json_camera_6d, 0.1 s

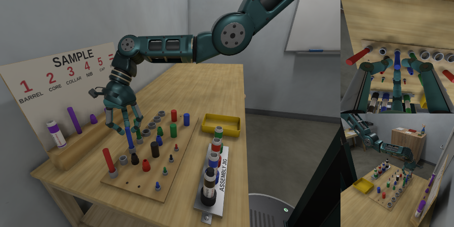R -142 48 536, 7 87 50, 69 -40 60, 24, tips 0 -20 153, 17 10 153, -17 10 152. Base. Camera 406, -6 -86 -50
{"arm": {"position": [-0.142, 0.048, 0.536], "rotation": [-0.717, -0.304, 0.627, 0.694, -0.396, 0.602], "gripper": 0.024, "thumb": [0.000, -0.020, 0.153], "index": [0.017, 0.010, 0.153], "middle": [-0.017, 0.010, 0.152]}, "base": [0.000, 0.000, 0.000]}

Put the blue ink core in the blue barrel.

{"arm": {"position": [-0.142, 0.047, 0.536], "rotation": [-0.717, -0.305, 0.626, 0.694, -0.395, 0.602], "gripper": 0.022, "thumb": [0.000, -0.017, 0.153], "index": [0.015, 0.009, 0.153], "middle": [-0.015, 0.009, 0.152]}, "base": [0.000, 0.000, 0.000]}
